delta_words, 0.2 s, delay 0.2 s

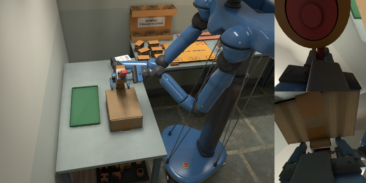R -80 930 1094, 15 3 -99, 99 0 15, 94. L -73 772 1004, -98 0 -20, 15 66 -74, 26. Base. Camera 1048, 2 66 75, 100 -3 0

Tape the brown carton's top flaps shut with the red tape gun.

R left 1 down 13 near 1 tipaway 2 open 1 L right 5 down 9 near 40 tipaway 5 tipleft 1 close 26 B500500500
